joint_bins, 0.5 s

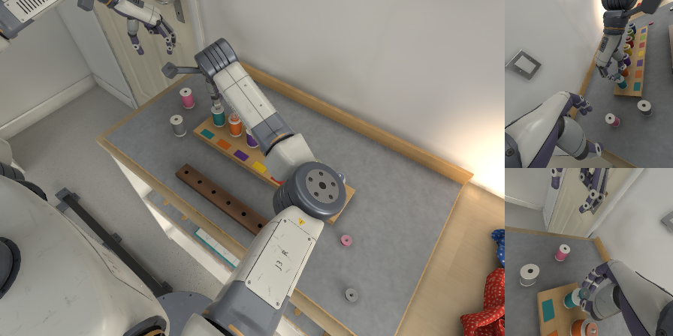R joints 80 -4 -72 73 58 -71 30, 570 202 124, -1 2 -100, 70 71 1, 17, tips 14 30 124, 24 63 125, 6 61 125, -10 43 56, -22 41 51. L joints 104 73 -88 87 112 -73 -31, 551 401 211, 0 0 -100, -71 71 0, 63, tips 15 -8 125, 23 -85 126, 7 -86 125, -10 -40 66, -22 -39 60. Torso joints 652. Camera 167 -262 672, 43 37 -82, 63 -78 -2

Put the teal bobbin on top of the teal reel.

133 131 111 128 136 141 135 5 128 128 128 128 128 128 128 128 128 128 128 128 128 128 128 128 128 128 128 128 128 128 166 128 128 128 128 128 128 128 128 128 128 128 128 128 128 128 128
